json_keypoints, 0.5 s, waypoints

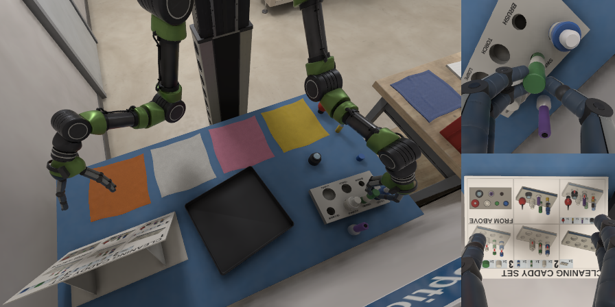R 390 -656 1057, 55 0 -83, -8 100 -5, 126, tips 0 -75 146, 12 74 147, -12 74 147. L 723 275 941, -2 -2 -100, 88 47 -2, 16, tips 0 15 144, 12 -19 146, -12 -18 146. Base. Camera 765 -294 1738, -44 15 -88, 37 93 -3
{"right": {"points": [323.2, -656.4, 1157.1, 395.3, -728.7, 1060.7, 383.8, -583.3, 1053.6], "thumb": [0.0, -74.9, 145.6], "index": [11.5, 73.6, 146.7], "middle": [-11.5, 73.6, 146.7]}, "left": {"points": [725.4, 277.4, 1060.5, 739.3, 283.5, 940.1, 707.4, 266.7, 941.0], "thumb": [0.0, 14.8, 143.5], "index": [11.5, -19.2, 146.2], "middle": [-11.5, -17.5, 146.1]}, "base": [0.0, 0.0, 0.000]}

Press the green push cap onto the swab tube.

{"right": {"points": [323.2, -656.4, 1156.9, 395.3, -728.8, 1060.5, 383.9, -583.3, 1053.4]}, "left": {"points": [725.4, 277.2, 1058.7, 738.9, 283.1, 938.3, 707.8, 266.7, 939.2], "thumb": [0.0, 15.9, 143.6], "index": [11.5, -19.3, 146.2], "middle": [-11.5, -17.7, 146.2]}, "base": [0.1, 0.0, 0.000]}
